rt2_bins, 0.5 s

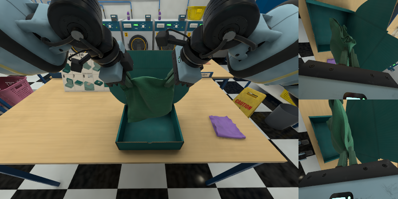R 494 -67 321, 42 30 -85, 90 0 44, 7. L 496 70 319, 43 -22 -87, 90 1 44, 7. Base. Head 0 42. Camera 192 0 512, 74 0 -67, 0 -100 0

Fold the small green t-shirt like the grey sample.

0 116 135 148 126 131 129 240 116 135 146 130 129 126 245 128 128 128 128 128
